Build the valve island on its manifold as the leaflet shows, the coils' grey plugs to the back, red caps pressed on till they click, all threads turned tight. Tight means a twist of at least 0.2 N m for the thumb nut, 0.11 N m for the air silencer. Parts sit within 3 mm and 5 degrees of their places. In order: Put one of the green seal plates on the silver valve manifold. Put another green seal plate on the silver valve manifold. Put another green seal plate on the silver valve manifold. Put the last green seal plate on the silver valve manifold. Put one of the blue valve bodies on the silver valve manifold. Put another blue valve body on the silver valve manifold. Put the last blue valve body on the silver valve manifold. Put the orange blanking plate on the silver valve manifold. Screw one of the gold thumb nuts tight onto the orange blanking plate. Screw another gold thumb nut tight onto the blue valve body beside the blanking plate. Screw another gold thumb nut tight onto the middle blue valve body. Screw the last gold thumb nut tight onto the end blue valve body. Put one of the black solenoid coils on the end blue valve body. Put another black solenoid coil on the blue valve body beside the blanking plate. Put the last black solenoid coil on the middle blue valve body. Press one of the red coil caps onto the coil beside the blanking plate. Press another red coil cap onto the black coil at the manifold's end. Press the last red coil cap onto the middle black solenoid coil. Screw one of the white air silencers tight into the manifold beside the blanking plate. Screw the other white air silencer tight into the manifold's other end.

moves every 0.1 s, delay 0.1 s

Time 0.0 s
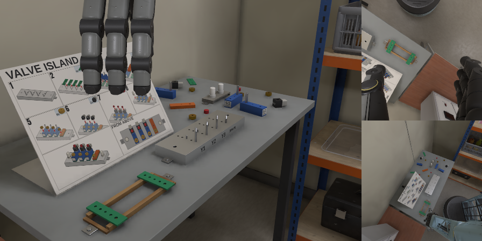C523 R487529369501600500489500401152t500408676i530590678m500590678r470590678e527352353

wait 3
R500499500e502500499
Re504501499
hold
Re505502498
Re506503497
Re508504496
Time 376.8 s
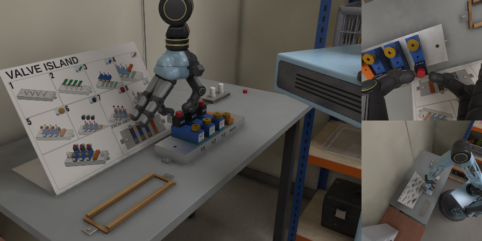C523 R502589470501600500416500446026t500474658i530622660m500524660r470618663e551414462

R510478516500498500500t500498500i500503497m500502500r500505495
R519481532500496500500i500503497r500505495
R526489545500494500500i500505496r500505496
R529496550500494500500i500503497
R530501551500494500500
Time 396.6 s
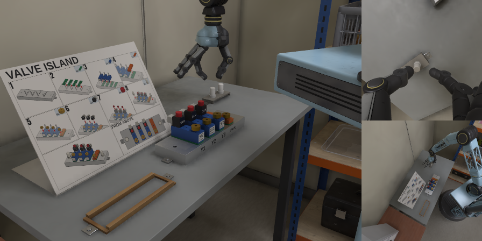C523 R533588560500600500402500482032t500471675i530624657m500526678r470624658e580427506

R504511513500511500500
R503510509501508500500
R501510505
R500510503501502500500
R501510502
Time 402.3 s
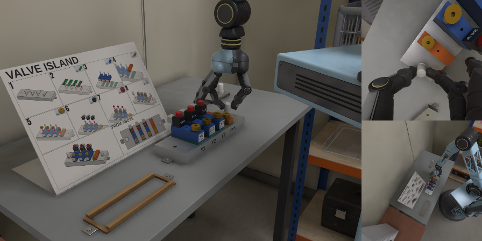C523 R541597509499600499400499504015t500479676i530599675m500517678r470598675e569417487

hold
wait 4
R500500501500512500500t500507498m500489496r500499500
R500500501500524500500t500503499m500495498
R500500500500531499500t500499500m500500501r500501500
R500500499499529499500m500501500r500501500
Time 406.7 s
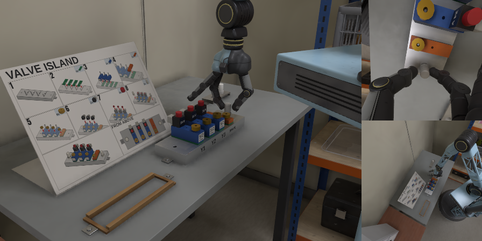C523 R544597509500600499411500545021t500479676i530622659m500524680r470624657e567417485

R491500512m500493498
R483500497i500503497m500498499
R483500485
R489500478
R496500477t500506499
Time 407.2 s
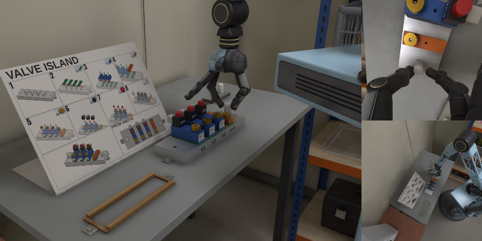C523 R540597508500600499411501546022t500473677i530622659m500519678r470624657e563417483

R508501488t500508498
R518500502t500504499
R517500515t500501499
R511500522
R502501521t500499500
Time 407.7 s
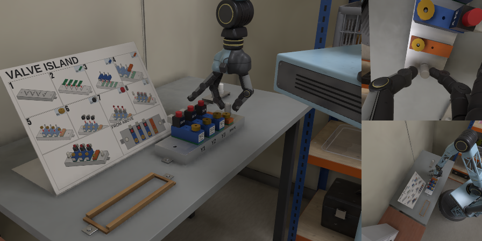C523 R544597509500600499411500545022t500479675i530622659m500524679r470624657e567417485

R491501513m500492498
R483500497m500497500
R483500485m500499500
R490499478m500501501
R496500478t500506499m500501500
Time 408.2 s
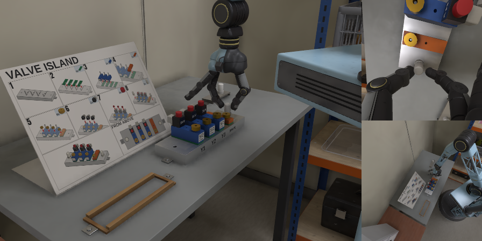C523 R540597508500600499411501546022t500473677i530622659m500518678r470624657e564417483

R507500488t500508498
R517500501t500504499
R517500515t500501500
R511501522
R502501521m500493498
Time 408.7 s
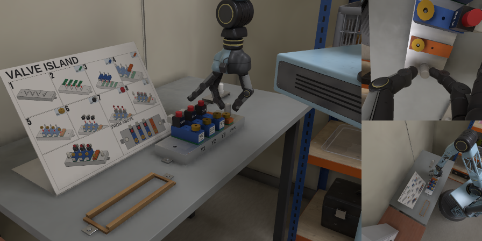C523 R544597509500600499411500545022t500479676i530622659m500524679r470624657e567417485

R491500512m500493498
R483499497m500498500
R483500485
R490500478
R496501478
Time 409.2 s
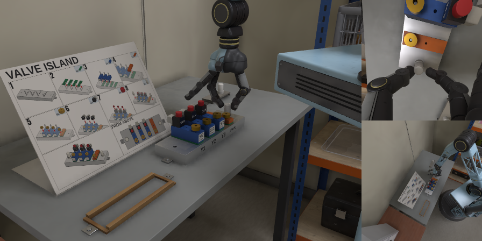C523 R540597508500600499411501546022t500473677i530622659m500519678r470624657e564417483

R508501489t500507498
R517500502
R517500515t500501500
R511500522m500498499
R502501521m500493498
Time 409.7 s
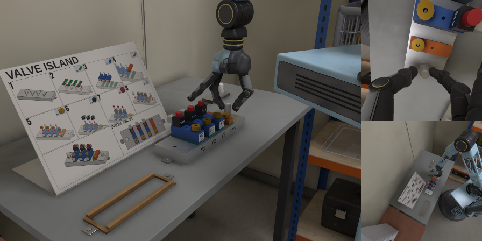C523 R544597509500600499411500545022t500479676i530622659m500524679r470624657e567417485

R491500513m500493498
R483500497m500498500
R483500485
R491500480t500502499
R497500481t500506498
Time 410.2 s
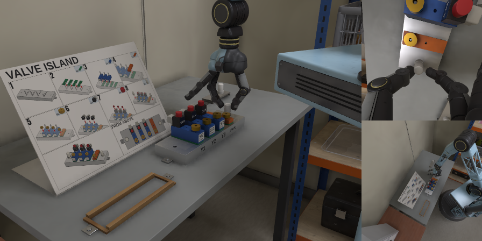C523 R540597508501600499411501546022t500473678i530622659m500519678r470624657e564417484

R501500490t500508498
R503500496
Rt500501500
hold
hold
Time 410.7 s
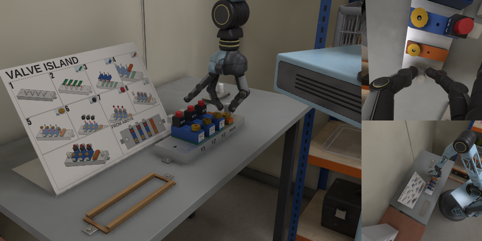C523 R540597505500600499411501546016t500480676i530622659m500519678r470624657e563417482

R507500500t500499500
R514501503
R515501512
R512501520
R502501521m500492498
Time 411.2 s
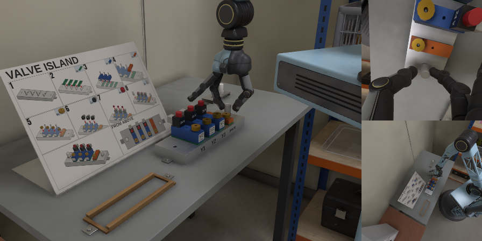C523 R544597509500600499411500545023t500479676i530622659m500525680r470624657e567417486

R491500512m500492497
R483499497m500497499
R483500485m500501500
R491500480m500501501
R497500481500499500500t500503498m500503500
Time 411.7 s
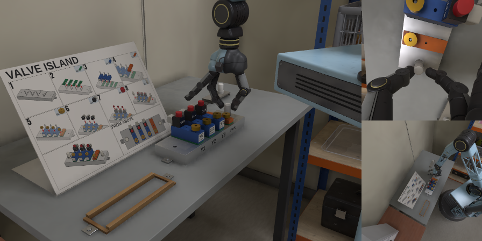C523 R540597508500600499411501546022t500473677i530622659m500519678r470624657e564417484

R505499495500494500500t500503498m500504500
R509498508500487500500
R507499510500479501500t500499500
R503500504500474500500t500500501m500499500
R500501500500476500500m500499500
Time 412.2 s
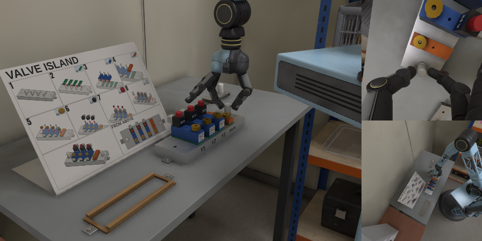C523 R542597509500600499402500521023t500476676i530622659m500522678r470624657e567417486

R499501500500482500500
R500501500500490500500
hold
hold
hold
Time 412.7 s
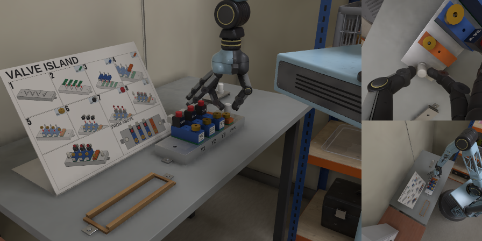C523 R542597508500600499400500504022t500476676i530622659m500522678r470624657e568417487

hold
R500499500
Rt500503499i500503497m500499500
R500499500500501500500t500506499m500495500
hold
R500499500500501500500t500501500i500503497m500499500
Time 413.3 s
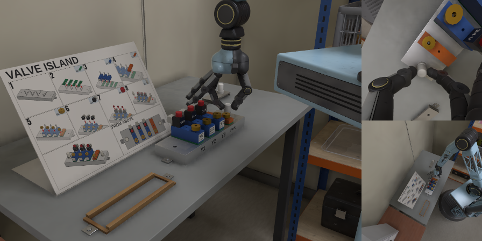C523 R542597508500600499400500505017t500479676i530622660m500520679r470624657e568417487

R500500500500502500500t500510496i500501499m500484493r500497503
R500500500500506500500t500519491i500498502m500470485r500493506
R500500500500512500500t500523489i500494505m500466482r500493506
R500499500500522500500t500521490i500492506m500468484r500492506
R500499500500529500500t500522491i500492506m500467484r500492506
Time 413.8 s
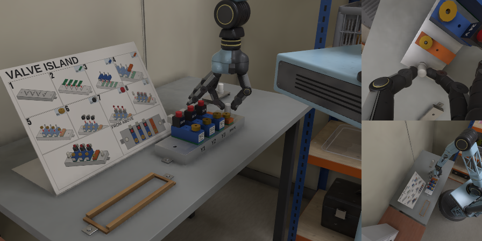C523 R542597508500600499402500521014t500481675i530616665m500518677r470617663e567417486

R500499500500533500500t500522490i500494505m500467483r500492506
R500499500500534500500i500494504r500492505
R499499500500533500500i500496502r500492505
R499499500500531500500m500467484r500492505
R499499500500530500500r500492505e489500489
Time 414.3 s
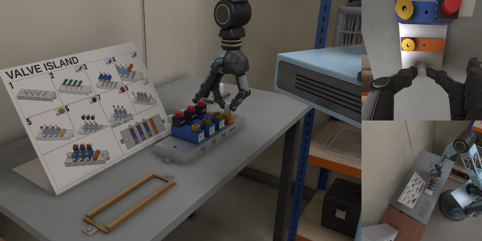C523 R542597509500600499429501570014t500481675i530603673m500518677r470605671e563417483

R499499499500529500500
R498499499500519500500
R498499499t500521491m500469485
hold
hold
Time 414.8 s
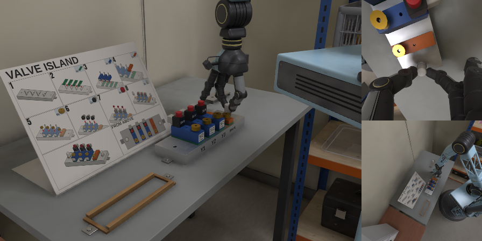C523 R542597509500600499450501586013t500481675i530602674m500517677r470599675e561417480

hold
Rt500520491m500470485
Rm500470486
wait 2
Rt500511496i500504498m500483493
R498498499t500501500i500501500m500498500
R498497499t500499500m500501500
R498495499
R498488499t500500499m500500499
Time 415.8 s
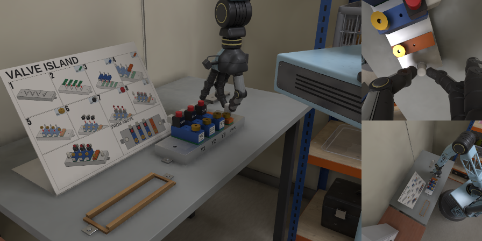C523 R542596509500600499450501587018t500478676i530601675m500520678r470599675e561416480

R499481503t500500499m500500499
R501481520500496500500t500496500i500506497m500504500r500505497
R502486538500491500500t500498500i500513491m500502500r500514491
R502494552500488499500t500495501i500517488m500505501r500515490
R502499556500487499500t500495500i500512492m500505500r500515489
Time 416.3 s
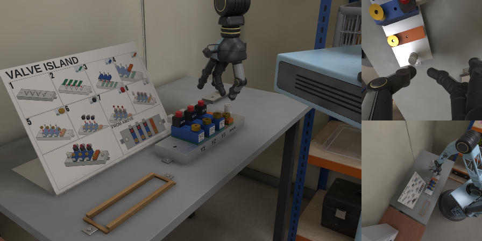C523 R542589521500600499442501581023t500476675i530611668m500522677r470610668e566414480

R502502557500486500500i500512490r500513490
R502502558500486501500t500497500i500508493m500502500r500510492
R502501557501486501500i500505496
R502501557501487500500i500503497
R502502556501487500500i500505496
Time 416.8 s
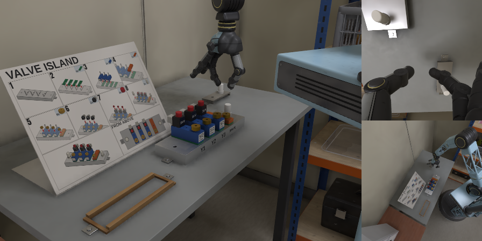C523 R543590550500600499424501565031t500472676i530621660m500526678r470623658e572422496

R502503557501487500500r500501499
R502504554501487501500
R501505549501488500500
R501510536501491500500
R500512521501495500500
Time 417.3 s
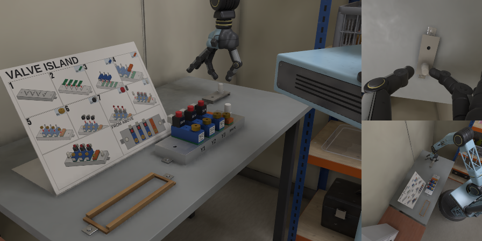C523 R543593575501600499412501547031t500472676i530624657m500526678r470624657e576433510

R500509508501498501500
hold
hold
hold
R500500500
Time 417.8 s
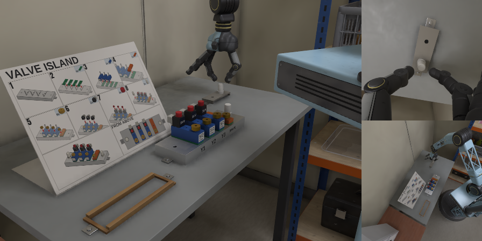C523 R543595577500600500411500546031t500472676i530624657m500526678r470624657e577435512

R501504500
R501510500
R500515500
R500516500
R500512500t500503500m500498500
